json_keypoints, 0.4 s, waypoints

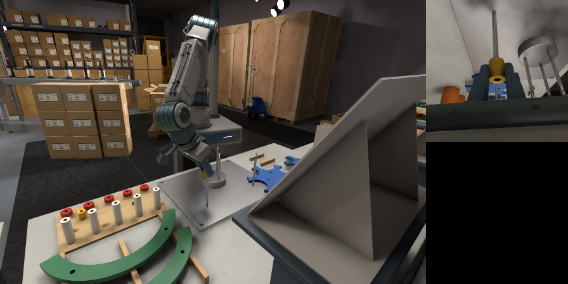R 539 -123 143, -15 48 -86, -95 -32 -1, 20. Base. Camera 1098 -338 470, -86 36 -36, 38 93 2
{"arm": {"points": [557.4, -180.3, 246.2, 558.1, -116.4, 142.6, 519.8, -129.0, 142.4]}, "base": [0.0, 0.0, 0.000]}

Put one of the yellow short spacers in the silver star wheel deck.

{"arm": {"points": [557.4, -180.3, 187.8, 548.5, -119.6, 84.2, 529.5, -125.9, 84.0]}, "base": [-0.1, 0.0, 0.000]}
